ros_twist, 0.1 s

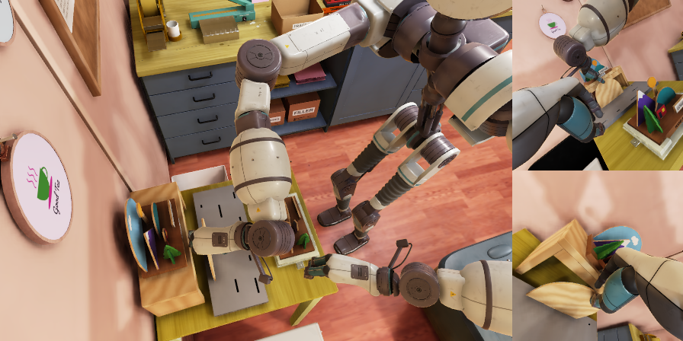R 807 117 167, 9 -50 -86, 92 -28 26, 6, tips 21 39 154, 23 77 155, 8 54 93. L 557 318 146, 35 -32 -88, -77 44 -46, 13, tips 21 -41 153, 30 -74 155, 6 -75 154. Base. Camera 818 464 1039, -23 -48 -85, -91 41 1

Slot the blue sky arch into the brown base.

right_twist: {linear: {x: 0.001, y: -0.023, z: -0.050}, angular: {x: 0.00, y: 0.00, z: 0.00}}
right_gripper: {position: 0.006}
right_thumb: {thumb_x: 0.000, thumb_y: 0.000, thumb_z: 0.000}
right_index: {index_x: 0.000, index_y: 0.000, index_z: 0.000}
right_middle: {middle_x: 0.000, middle_y: 0.000, middle_z: 0.000}
left_twist: {linear: {x: 0.000, y: 0.000, z: 0.000}, angular: {x: 0.00, y: 0.00, z: 0.00}}
left_gripper: {position: 0.013}
left_thumb: {thumb_x: 0.000, thumb_y: 0.000, thumb_z: 0.000}
left_index: {index_x: 0.000, index_y: 0.000, index_z: 0.000}
left_middle: {middle_x: 0.000, middle_y: 0.000, middle_z: 0.000}
cmd_vel: {linear: {x: 0.000, y: 0.000}, angular: {z: 0.00}}
